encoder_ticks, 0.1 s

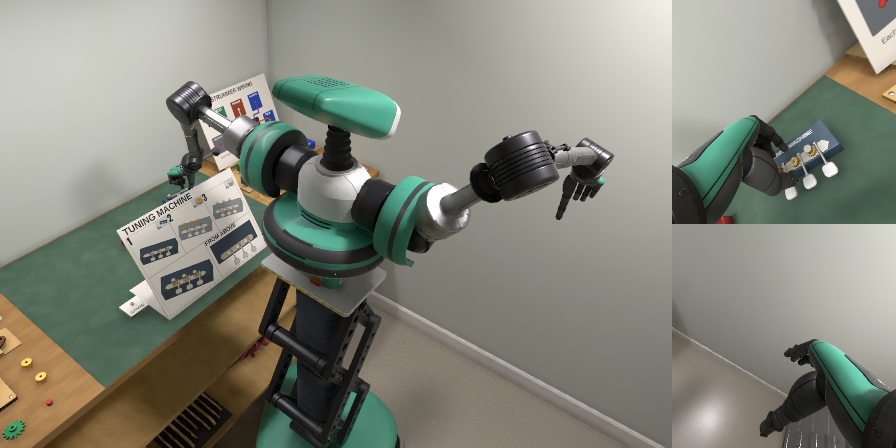R joints 15 147 -28 112 -28 35 163, 391 -449 419, 0 0 -100, 100 0 0, 96, tips 15 -12 123, 21 106 124, 4 106 125, -13 107 122, -28 104 102. L joints 16 109 -86 87 37 -24 131, 114 775 65, -1 7 -100, -4 -100 -6, 20, tips 15 -22 125, 15 -69 126, 6 -44 74, -10 -40 66, -22 -39 60. Torso joints 401. Base. Camera -746 -526 1092, 64 44 -62, 60 -80 5
2223,3720,1725,3323,1733,2445,3905,96,15,-12,123,21,106,124,4,106,125,-13,107,122,-28,104,102,2228,3287,1072,3036,2470,1771,3543,20,15,-22,125,15,-69,126,6,-44,74,-10,-40,66,-22,-39,60,401,0,0,2048

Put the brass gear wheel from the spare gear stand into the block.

2224,3722,1726,3325,1733,2444,3906,96,15,-12,123,21,106,124,4,106,125,-13,107,122,-28,104,102,2203,3313,1066,3026,2552,1791,3521,17,15,-24,125,15,-68,126,6,-44,74,-10,-40,66,-21,-39,60,401,0,0,2048
